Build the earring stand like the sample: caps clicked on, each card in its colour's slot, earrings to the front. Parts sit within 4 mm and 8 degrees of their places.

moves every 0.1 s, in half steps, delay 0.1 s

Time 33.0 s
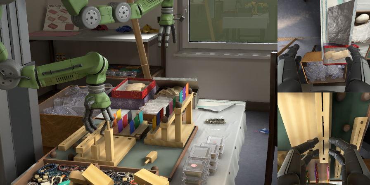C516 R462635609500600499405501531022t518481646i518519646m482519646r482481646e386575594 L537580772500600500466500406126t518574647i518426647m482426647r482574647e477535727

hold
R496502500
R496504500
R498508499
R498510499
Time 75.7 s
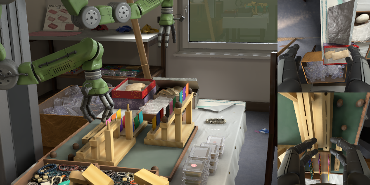C516 R459625612509599496405510530035t518474646i518526646m482526646r482475646e380577590 L536580772500600500466500406126t518574647i518426647m482426647r482574647e477536727

R452574586499500490500
R468566560500500493500
R481550535
R491526515504500498500
hold
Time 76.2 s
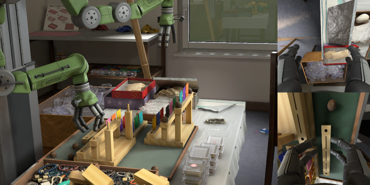C516 R451640629516598494406517530035t518474646i518526646m482526646r482475646e380580586 L537580772500600500466500406126t518574647i518426647m482426647r482574647e477536727

hold
R498520499500502500500t500501500i500499500m500499500r500501500
R500538500t500504500i500495500m500495500r500504500
R500528500 L498498499
Rt500504500i500495500r500504500
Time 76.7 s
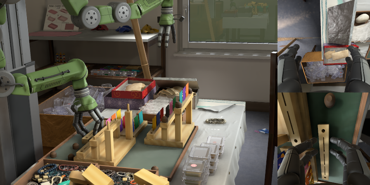C516 R451646630517598494407518531033t518476646i518525646m482525646r482476646e380581586 L536580772500600500466500406126t518574647i518426647m482426647r482574647e477536727

Rt500504500i500496500m500495500r500504500
Rt500501500i500499500m500499500r500501500
R498488499t500509497i500485495m500485495r500514496
R500474496t500518492i500473488m500473488r500526489
R504448486502500501500t500522490i500468484m500468484r500531485
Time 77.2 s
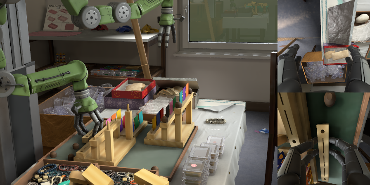C516 R451644629517598494407518531023t518480646i518519646m482520646r482480646e380580586 L537580772500600500466500406126t518574647i518426647m482426647r482574647e477536727

R511426471t500520491i500471486m500471486r500528486
R522412453501500503500t500518493i500472487m500472487r500527488
R531410435i500473487m500473487r500526488
R537416422501500503500
R541424415500500504500m500473488
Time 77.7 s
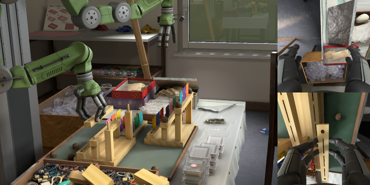C516 R457624618515599496406515531022t518481645i518519646m482519646r482481645e378577588 L537580772500600500466500406126t518574647i518426647m482426647r482574647e477536727

R544430410
R547436405498500503500
R548442400500500504500
R549448398
R548460400501500503500
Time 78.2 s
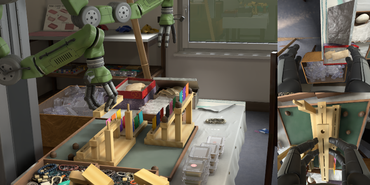C516 R471606590511599497406511531022t518481645i518519646m482519646r482481645e391571595 L537580772500600500466500406126t518574647i518426647m482426647r482574647e477536727

R543472407500500504500
R530492432
R517508461
R505510484
Rt500517493i500473488r500525489
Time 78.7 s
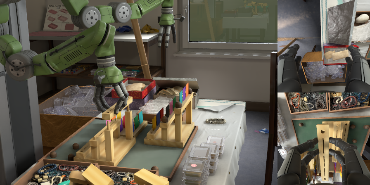C516 R478605575509600497405509531022t518481645i518519646m482519646r482481645e402568592 L537580772500600500466500406126t518574647i518426647m482426647r482574647e477536727

hold
hold
R499502497502500497500
R498506496503500495500
R497506498
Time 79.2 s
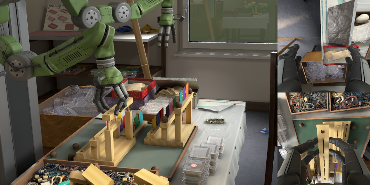C516 R478605575511599498406511531022t518481645i518519646m482519646r482481646e401569592 L537580772500600500466500406126t518574647i518426647m482426647r482574647e477536727

hold
R497502501
R497504501
R497508498
R497510498
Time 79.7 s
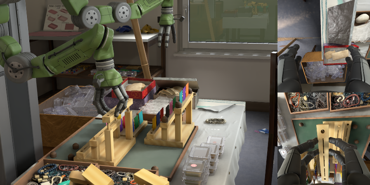C516 R478607575511599498406511531022t518481645i518519646m482519646r482481646e400570593 L537580772500600500466500406126t518574647i518426647m482426647r482574647e477536727

R498506499
R498502499
hold
hold
R498510499
